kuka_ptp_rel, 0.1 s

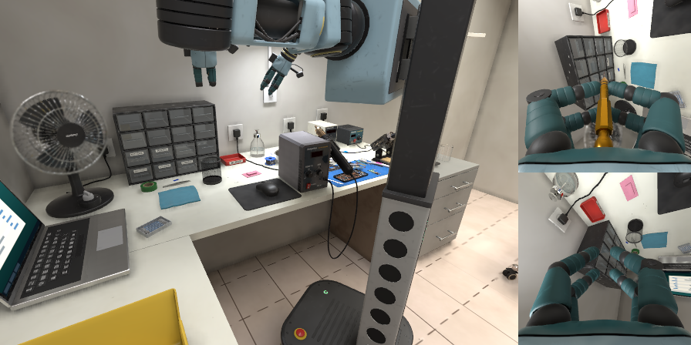R joints 82 58 -76 135 59 -81 -51, 464 -139 1119, 57 14 -81, -54 81 -24, 14, tips 19 -15 131, 19 15 131, -19 15 131, -19 -15 131. L joints 83 84 -71 135 -93 56 -164, 460 197 1170, 55 -42 -72, -57 44 -69, 4, tips 19 10 109, 19 -11 109, -19 -6 107, -19 6 107. Torso joints 787. Base. Camera -158 766 1214, 55 -74 -39, -81 -59 -2

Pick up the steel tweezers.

L: GRIP(0.0)
SET_base({forward 22.2, left 22.3, turn_left 2.95})
